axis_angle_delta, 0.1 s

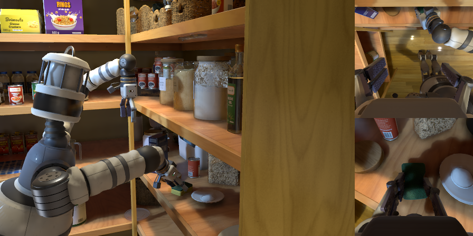R 543 180 820, 61 29 -74, 43 -91 0, 44. L 340 220 1128, 0 0 -100, 0 -100 0, 120. Camera 38 -1095 1386, 36 92 -19, 93 -36 -1

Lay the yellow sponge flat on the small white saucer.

right position: 0.7 -1.9 1.2; rotation: -0.73 0.49 -0.48 0.5; gripper: 4.3
left position: 0.0 0.0 0.0
